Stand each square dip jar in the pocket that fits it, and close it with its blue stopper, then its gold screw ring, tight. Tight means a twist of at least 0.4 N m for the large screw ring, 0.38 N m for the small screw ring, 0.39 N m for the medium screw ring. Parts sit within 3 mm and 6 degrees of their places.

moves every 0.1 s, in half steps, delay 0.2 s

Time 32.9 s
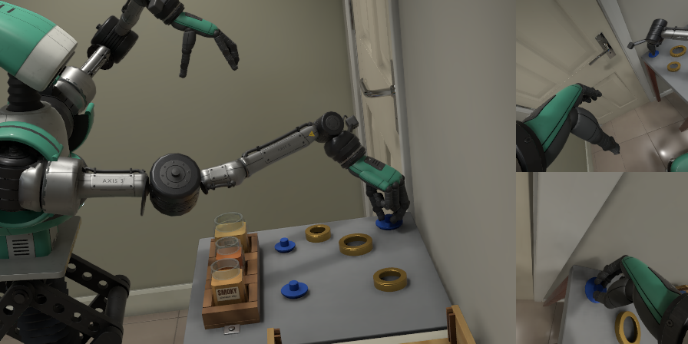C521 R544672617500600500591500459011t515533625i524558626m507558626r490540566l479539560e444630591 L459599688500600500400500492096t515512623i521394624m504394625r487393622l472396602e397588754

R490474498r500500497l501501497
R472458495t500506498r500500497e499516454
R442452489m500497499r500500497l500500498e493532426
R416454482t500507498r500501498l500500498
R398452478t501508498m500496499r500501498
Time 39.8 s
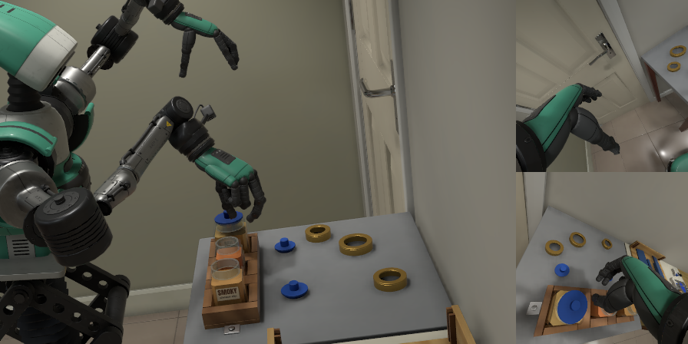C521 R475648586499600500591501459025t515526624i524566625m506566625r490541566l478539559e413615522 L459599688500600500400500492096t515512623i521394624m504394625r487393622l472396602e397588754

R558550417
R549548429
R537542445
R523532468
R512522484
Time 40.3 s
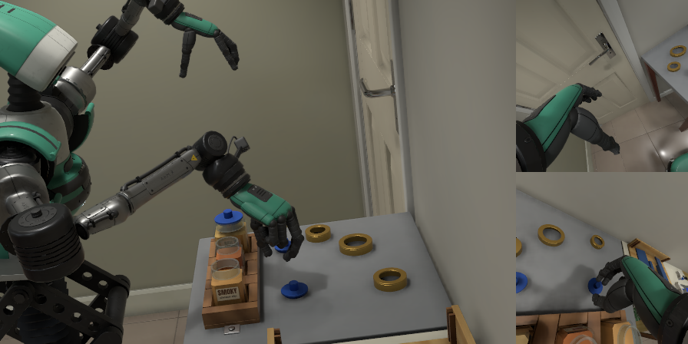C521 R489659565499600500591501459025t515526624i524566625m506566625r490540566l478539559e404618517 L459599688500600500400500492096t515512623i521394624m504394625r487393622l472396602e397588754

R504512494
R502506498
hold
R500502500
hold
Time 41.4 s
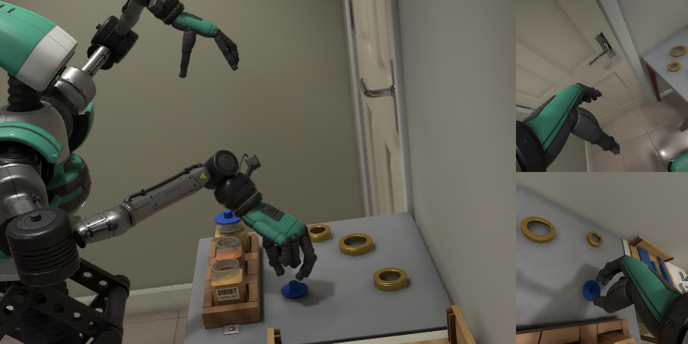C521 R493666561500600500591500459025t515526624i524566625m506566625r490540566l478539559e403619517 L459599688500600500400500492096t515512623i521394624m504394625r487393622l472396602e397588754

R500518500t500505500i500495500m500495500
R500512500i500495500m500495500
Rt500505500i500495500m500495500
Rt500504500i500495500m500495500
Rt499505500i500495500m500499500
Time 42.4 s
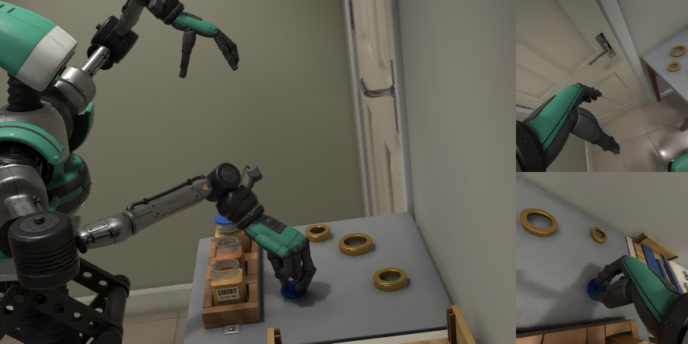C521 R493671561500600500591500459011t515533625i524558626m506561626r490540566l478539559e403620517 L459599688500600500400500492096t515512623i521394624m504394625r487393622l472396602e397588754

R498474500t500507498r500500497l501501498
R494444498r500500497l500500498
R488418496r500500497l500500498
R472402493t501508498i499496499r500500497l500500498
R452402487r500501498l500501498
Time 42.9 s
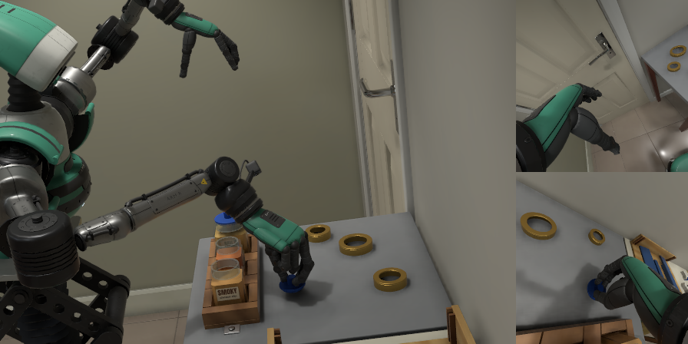C521 R492666561500600500591500459009t515534624i524558625m506559625r490540561l479540555e403619517 L459599688500600500400500492096t515512623i521394624m504394625r487393622l472396602e397588754

R430418479t501509497m500495498r500501498
R411440474l500501498
R407466472r500501498
R419488476502500500500i500495498
R442504483
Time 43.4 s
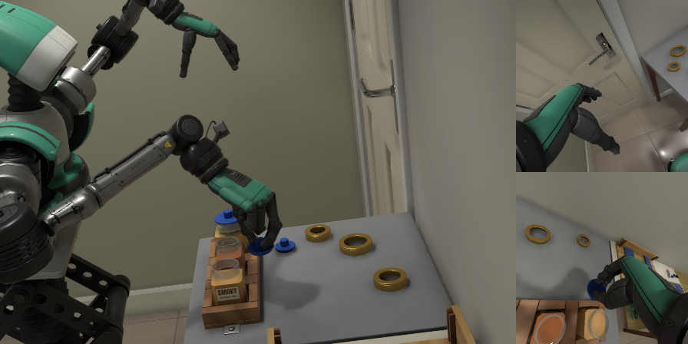C521 R479645557500600500591500459009t516534624i523558626m506558625r490541558l478541553e391613512 L459599688500600500400500492096t515512623i521394624m504394625r487393622l472396602e397588754

R466508491t500509498r499501499l500501499
R484508496
R494506498
hold
R498502498
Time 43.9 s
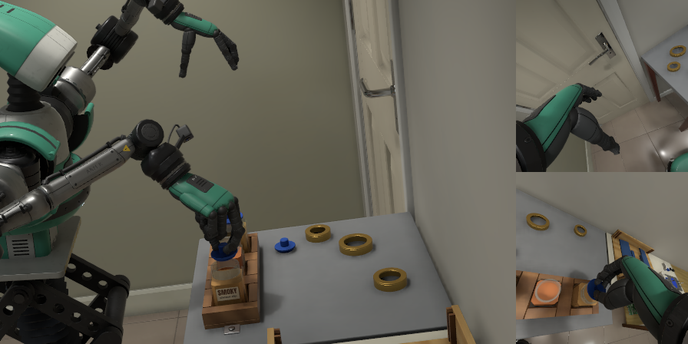C521 R465645553501600500591500459009t515534624i524557625m506558625r490542556l478542551e376610510 L459599688500600500400500492096t515512623i521394624m504394625r487393622l472396602e397588754

hold
hold
hold
R498508500
R498516500
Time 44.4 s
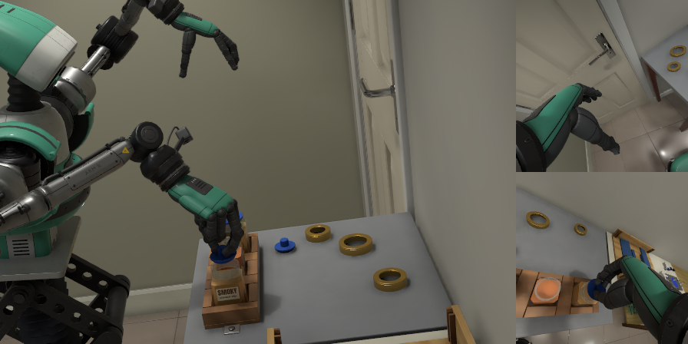C521 R465645553500600500591500459009t515534624i524557625m506558625r490542556l478542551e375610510 L459599688500600500400500492096t515512623i521394624m504394625r487393622l472396602e397588754

R498520498
R498520500
R500522500
R500522500
R500528500
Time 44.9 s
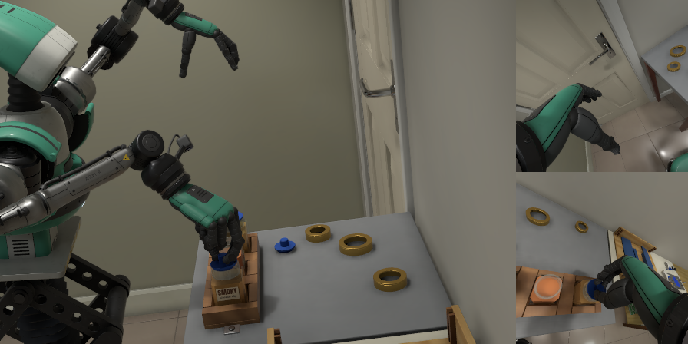C521 R465649553501600500591500459008t516534625i524557625m506558625r490542556l478542551e374610510 L459599688500600500400500492096t515512623i521394624m504394625r487393622l472396602e397588754

R498532500t502509497i499497499m500497499r500501500
Rt500509498m500496499
R500532498
hold
hold
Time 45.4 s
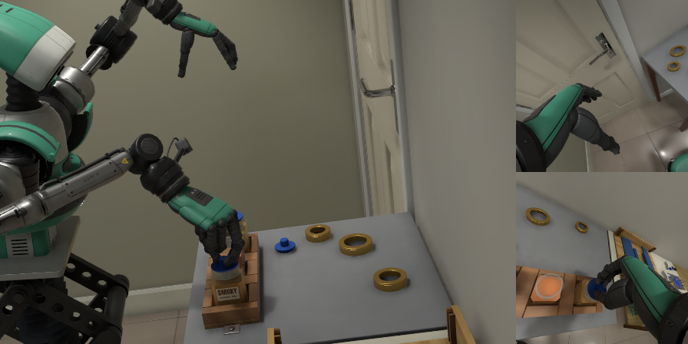C521 R465650553502600500591499459009t515535624i524558625m507559625r490543556l478542551e374609510 L458599689500600500400500492096t515512623i521394624m504394625r487393622l472396602e397588754

R500518498
R500506498
R500500498
R500494500
hold
R500494500
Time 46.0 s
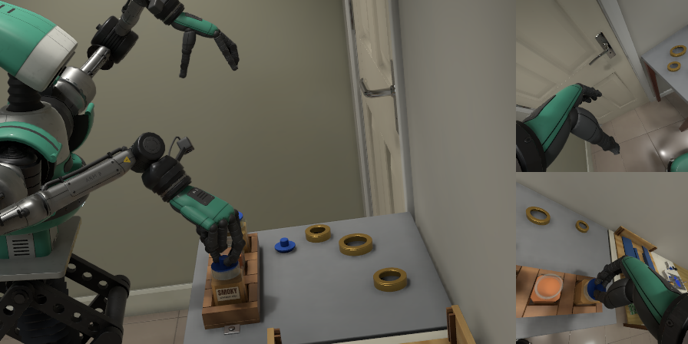C521 R465650553500600501591500459009t516535625i524558625m507559625r490543556l478542551e374610510 L459600688500600500400500492096t515512623i521394624m504394625r487393622l472396602e397588754

hold
hold
hold
R500502500t500504499i499498500m500497499
R500504500t500499500i500499500m500499500
Ri500501500m500501500
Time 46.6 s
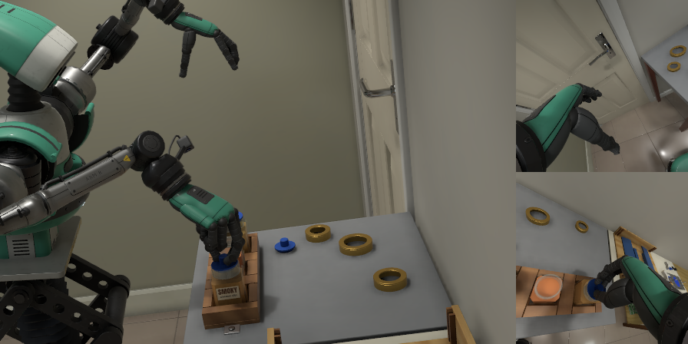C521 R465649553500600500591500459009t515535625i524558625m507559626r490543556l478542551e374610510 L459599688500600500400500492096t515512623i521394624m504394625r487393622l472396602e397588754

Rt500499500i500502500m500502500
Rt500498500i500503500m500503500
Rt500497500i500503500m500504500
Rt500492500i500507500m500508500r500499502l500498503
Rt500492500m500508500r500498506l500499503
Rt500493499m499507499r500499505l501498506
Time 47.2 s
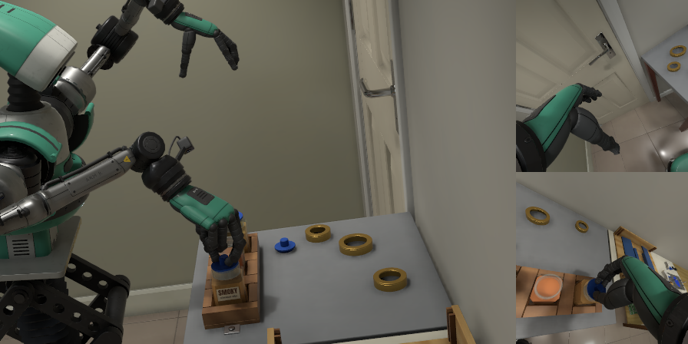C521 R465650553500600500591500459014t515532625i524561626m507561626r490543556l478542551e374610510 L459599688500600500400500492096t515512623i521394624m504394625r487393622l472396602e397588754

Rt500499499r500499503l501500504
R500488500t500502500m499500500r500500502l500500503
R500472502m500498500r500500502l500500502
R513470526498500500500m501497500r500500502
R527482557r500500502
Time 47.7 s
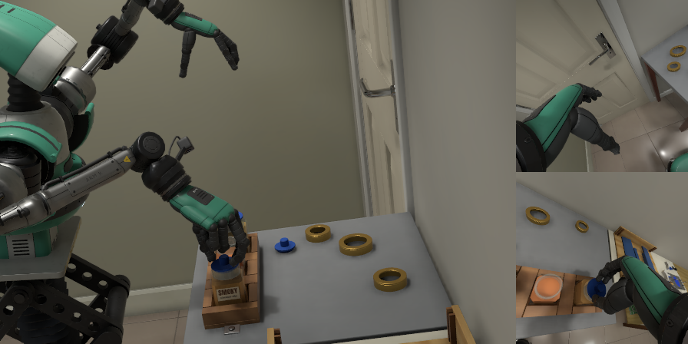C521 R465649553500600500591500459028t515525624i524566626m506570625r490541562l478540557e374610510 L459599688500600500400500492096t515512623i521394624m504394625r487393622l472396602e397588754

R540498585r500500502l501500501
R546512597e623524530
R548522601l500499501e621522540
R546526599r500499501l500499501
R544530597
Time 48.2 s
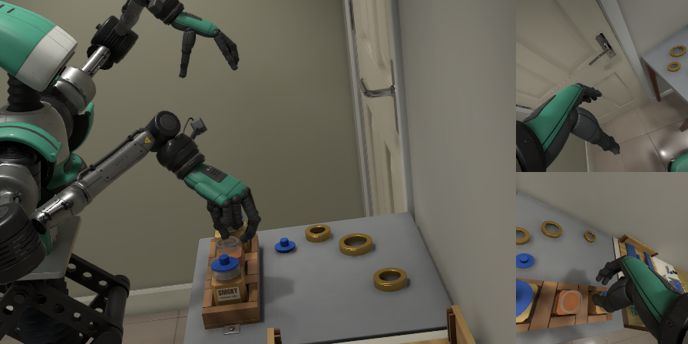C521 R472646567500600500591500459025t515527625i524567626m507567625r490541565l479540559e394614513 L459599688500600500400500492096t515512623i521394624m504394625r487393622l472396602e397588754

R544534597
R544540593
R542544591
R536544575e557518561
R525540556e539512547
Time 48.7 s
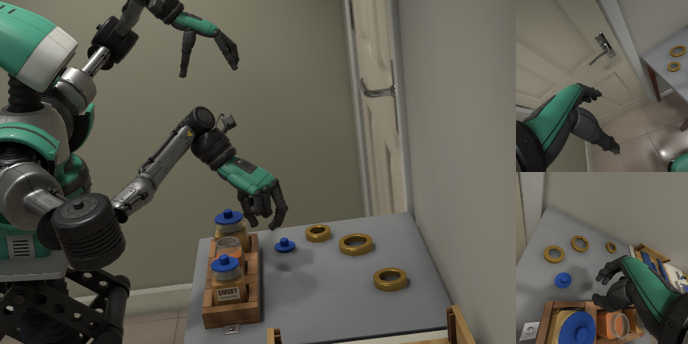C521 R482653590500600500591500459025t515527625i524567626m507567625r490540566l478539560e420620528 L459599688500600500400500492096t515512623i521394624m504394625r487393622l472396602e397588754

R515530532
R506522514500500500500
R502512504
R500508502
hold
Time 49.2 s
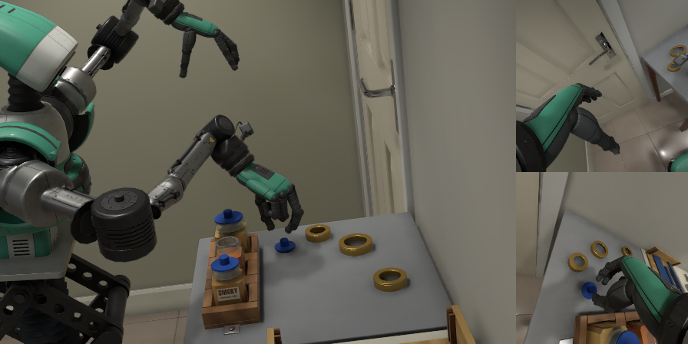C521 R490663605500600500591500459025t515527625i524567626m507567625r490540566l478539560e430624538 L459599688500600500400500492096t515512623i521394624m504394625r487393622l472396602e397588754

R500502500
hold
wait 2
R500510500
R500522502
R500530502
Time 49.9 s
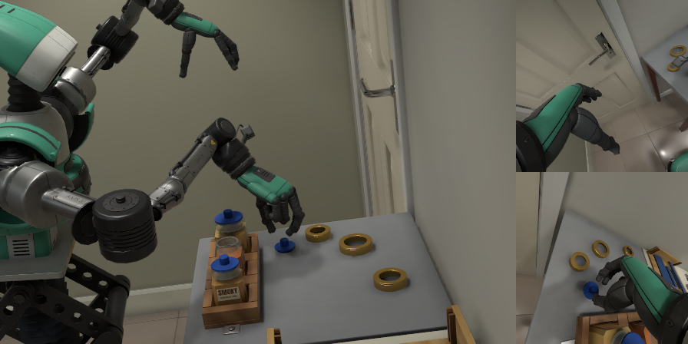C521 R490665605500600500591500459025t515527625i524567626m507567625r490540566l478539560e430624539 L459599688500600500400500492096t515512623i521394624m504394625r487393622l472396602e397588754

R500526502t500504500i500496500m500498501
R500520500t500506500i500494500m500496501
R500510500i500494500m500495501
Rt500506500i500493500m500494500
R500500500t499505500i500494500m500494500
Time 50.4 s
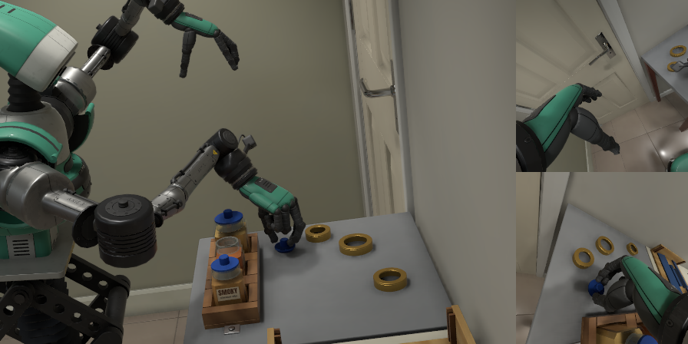C521 R490670605500600500591500459022t515528625i524565626m507566625r490540566l478539560e429627539 L459599688500600500400500492096t515512623i521394624m504394625r487393622l472396602e397588754

Rt499505499m500494499
Rt500504498i499497498m499498498
Rt501509497i498496498m499497498r500500497l501500497
R498492500t501510497m499497498
R498476500i499496499m500496499r500500497
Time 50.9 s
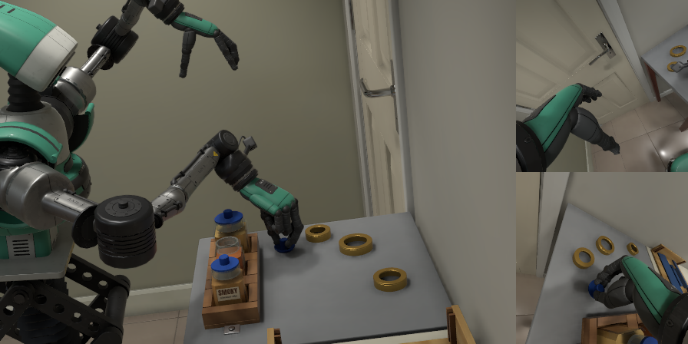C521 R490671605500600500591500459011t515533625i524558626m507560626r490540566l478539560e429627539 L459599688500600500400500492096t515512623i521394624m504394625r487393622l472396602e397588754

R496452494r500500497l501501497
R488428482i499495498
R473418467e479464468
R459418453m500496498r500501497l500500498
R447428439
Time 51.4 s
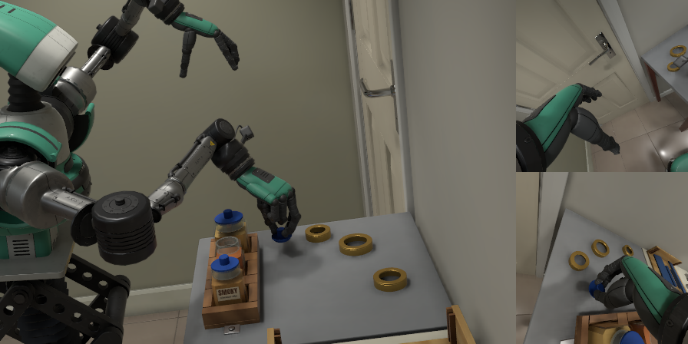C521 R489663604500600500591500459009t515535624i524558626m506560626r490540561l479540555e429624537 L459599688500600500400500492096t515512623i521394624m504394625r487393622l472396602e397588754

R441442429
R436456425r500501498l500501498
R436468423
R441482431
R453494445r499501499l500501499
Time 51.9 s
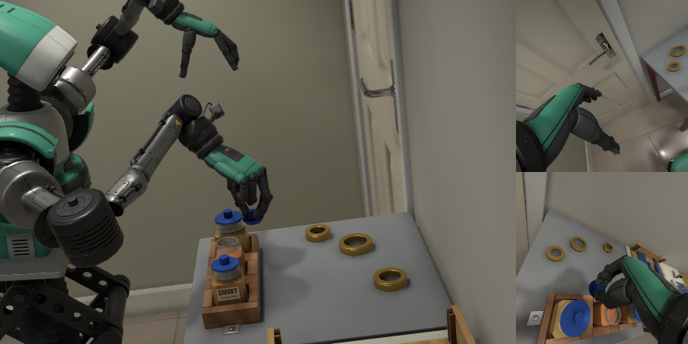C521 R476646589501600500591499459009t515535624i523558625m506559625r490541558l479540553e416617524 L459599688500600500400500492096t515512623i521394624m504394625r487393622l472396602e397588754

R467504463
R484508478
R492508490
R498506496
R498504498502500500500
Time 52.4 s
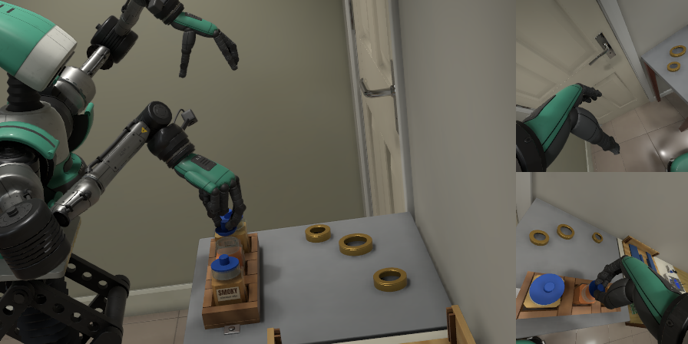C521 R465644577500600500591499459009t515535624i523558625m506559625r490542557l478542551e399614515 L459599688500600500400500492096t515512623i521394624m504394625r487393622l472396602e397588754

R500502500
hold
hold
hold
R500508502
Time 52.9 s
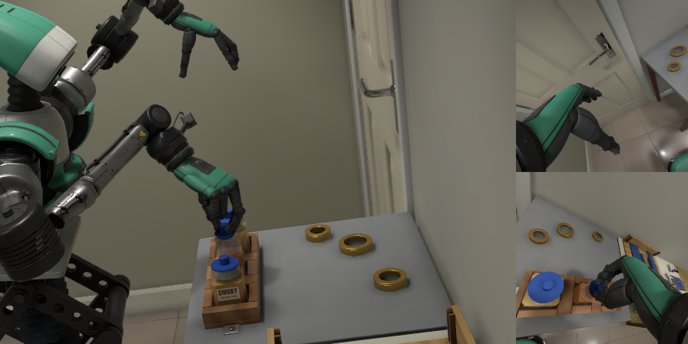C521 R465646576500600500591500459009t515535624i523558625m506559625r490542556l478542551e398614514 L459599688500600500400500492096t515512623i521394624m504394625r487393622l472396602e397588754

R498516502
R498522502
R500522500
R500522500
R500522500
R498526500
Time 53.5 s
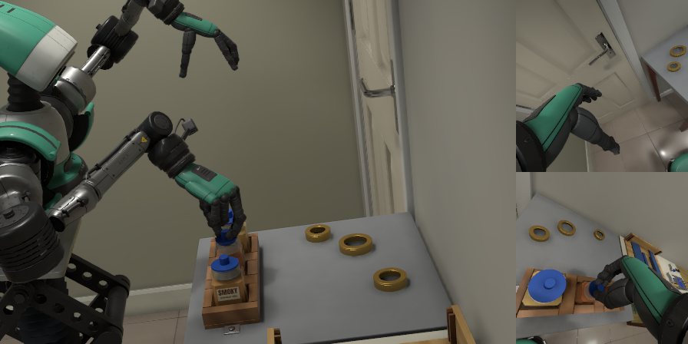C521 R465649576500600500591500459009t515535624i523558625m506559625r490542556l478542551e397615514 L459599688500600500400500492096t515512623i521394624m504394625r487393622l472396602e397588754

R498532500
hold
R500530500
hold
hold
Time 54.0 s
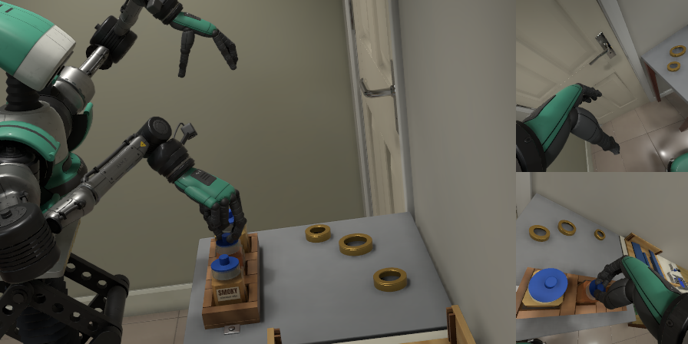C521 R465651576502600501591499459009t515535624i523558625m506560625r490542556l478542551e396615514 L458599689500600500400500492096t515512623i521394624m504394625r487393622l472396602e397587754

R500518500
R500506500
R500498500
R500492500
hold
hold
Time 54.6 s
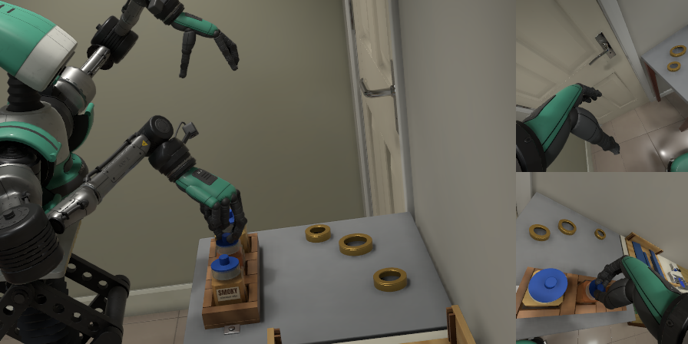C521 R465651576500600501591500459009t515535624i523558625m506560625r490542556l478542551e397615514 L459600688500600500400500492096t515512623i521394624m504394625r487393622l472396602e397588754

hold
hold
hold
R500500500t500504499i500498500m500498500
R500502500t500499500i500501500m500499500
Rm500501500
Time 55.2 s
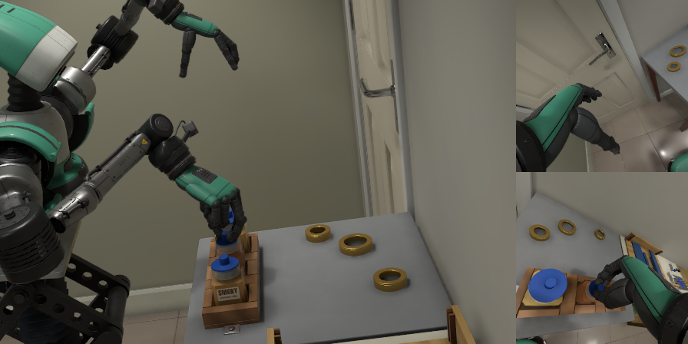C521 R465650576500600500591500459009t515535624i523558625m506560625r490542556l478542551e397615514 L459599688500600500400500492096t515512623i521394624m504394625r487393622l472396602e397588754

Rt500498500i500502500m500502500
Rt500498500i500502500m500503500
Rt500497500i500503500m500503500
Rt500495500i500506500m500506500r500500502l500499501
Rr500498506l501498505
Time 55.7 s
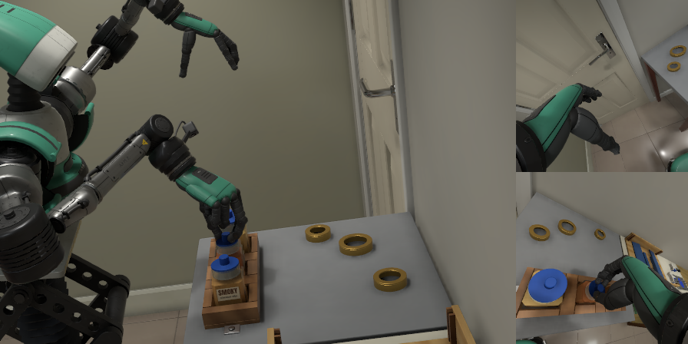C521 R465650576500600500591500459014t515532624i524560626m506562626r490542556l478542551e397615514 L459599688500600500400500492096t515512623i521394624m504394625r487393622l472396602e397588754

Ri500504500m500503500l500499504
Rr500499503l500499503
R498494500t500499500r500500502l500500502
R498484500r500500502
R506476506500492500500l501500502
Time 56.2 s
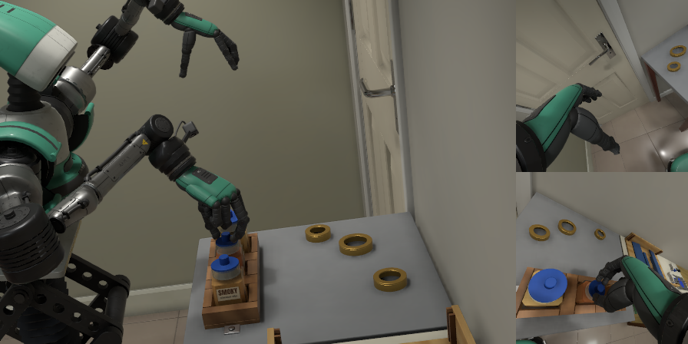C521 R465650576500600500591500459024t515528624i524566625m506567626r490540562l478540556e397615514 L459599688500600500400500492096t515512623i521394624m504394625r487393622l472396602e397588754

R520476518500478500500r500500502
R539486533500462500500t500495500i500505500m500505500r500500502l500500502
R555502549500446500500t500489500i500511500m500510500l500500502e530502511
R565516559500436500500t500485500i500516500m500515500
R569522563500432498500t500485500i500515500m500514500
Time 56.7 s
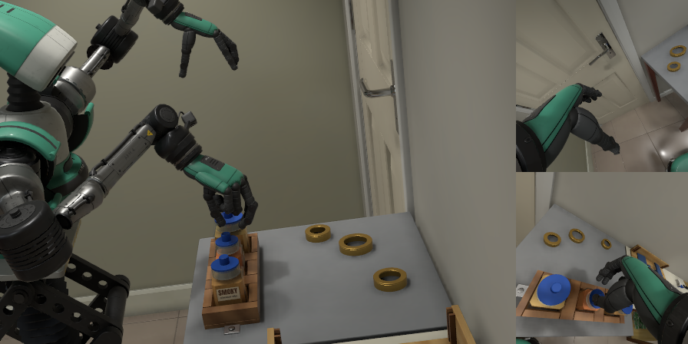C521 R470646581500600500597500477030t515525624i524569625m506570626r490540565l478540558e400615515 L459599688500600500400500492096t515512623i521394624m504394625r487393622l472396602e397588754

R569526563502430498500l501499500
R567530561502430498500
R567532561502430498500
R567532561502430498500
R567534559500430498500
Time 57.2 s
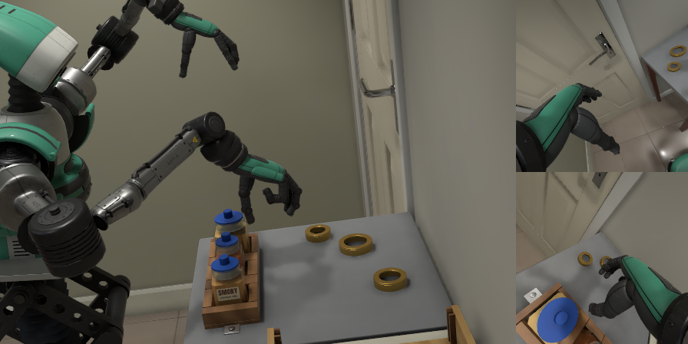C521 R487652596499600500593501536063t515508625i524586625m507585626r490540566l479539559e411618521 L459599688500600500400500492096t515512623i521394624m504394625r487393622l472396602e397588754

R565536557500434498500
R555534551502440498500
R545530541502452498500
R533524529502466498500
R520520518500478498500
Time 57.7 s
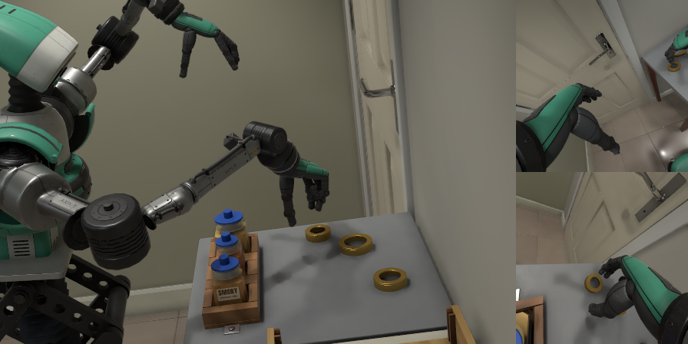C521 R503661610499600500559500581063t515508625i524586625m507586626r490540566l479539559e427624535 L459599688500600500400500492096t515512623i521394624m504394625r487393622l472396602e397588754

R510514510
R506510504500496500500
R502506504
R500504500
R500502500e498492498
